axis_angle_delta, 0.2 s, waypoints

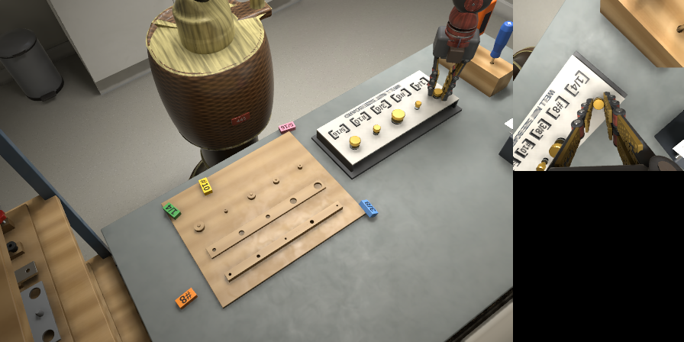R 479 479 71, 0 0 -100, 66 75 0, 22. Base. Camera 1026 -256 891, -55 19 -81, 45 89 -9

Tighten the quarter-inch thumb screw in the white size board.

position: 0.0 -0.1 0.0; rotation: 0.00 0.00 -1.00 30.5; gripper: 0.0
base: 0.0 0.0 0.0
